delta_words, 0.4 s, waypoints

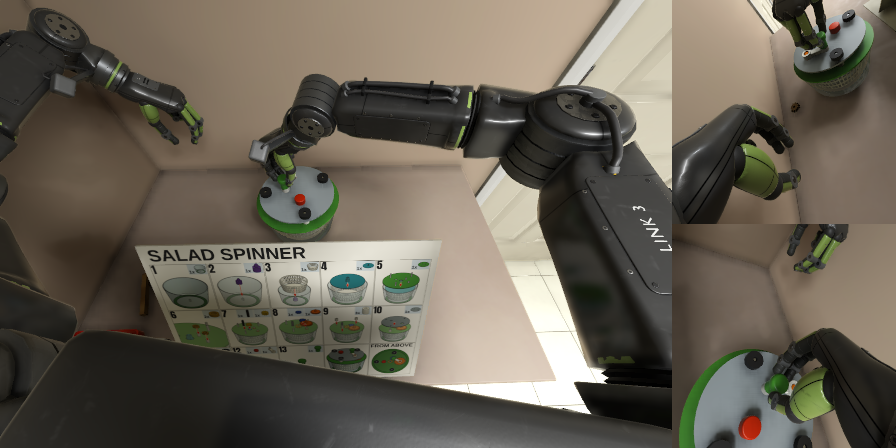R -117 395 388, 0 100 0, -77 0 64, 19, tips 15 28 124, 24 63 125, 6 62 126, -10 43 56, -22 42 51. L -353 366 486, 0 100 0, -97 0 -22, 27, tips 15 -26 125, 23 -68 125, 6 -68 126, -10 -41 66, -21 -39 59. Base. Head 9 56. Camera 561, 0 83 56, 100 0 0

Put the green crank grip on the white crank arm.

R right 0 open 13t500495500i500507500m500509500r501497503l500499503 L right 0 close 1t500500500i500500500m500499500r500500500l500500500 B500500500
